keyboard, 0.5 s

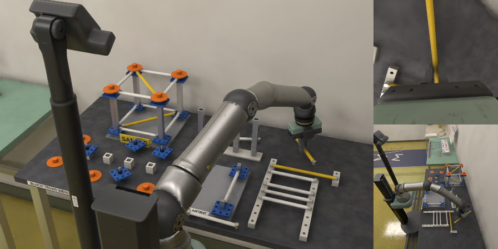R 415 986 1364, 12 99 4, 97 -12 21, 11. Base. Camera 1032, -1 54 84, 100 2 0

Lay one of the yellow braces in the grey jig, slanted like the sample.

> a53 r68 s24 e13 j1 x11
